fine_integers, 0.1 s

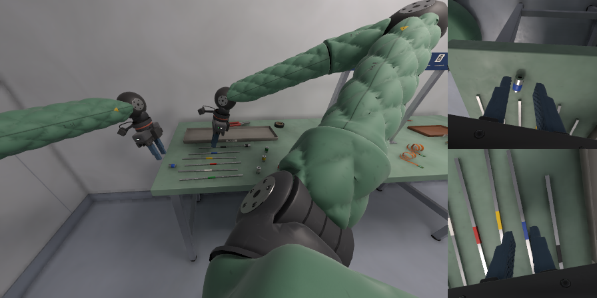R 426 -579 862, 21 15 -97, 57 -82 -1, 21. L 568 -394 865, -24 -10 -97, 37 -93 0, 30. Camera 101 -85 1230, 40 -72 -56, -88 -48 0
42629,-57857,86161,-28926,-9110,-3773,2059,56820,-39386,86485,30114,5846,-3939,2981

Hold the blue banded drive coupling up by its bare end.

42623,-57858,86157,-28927,-9103,-3773,2058,56804,-39387,86537,30123,5836,-3943,2981
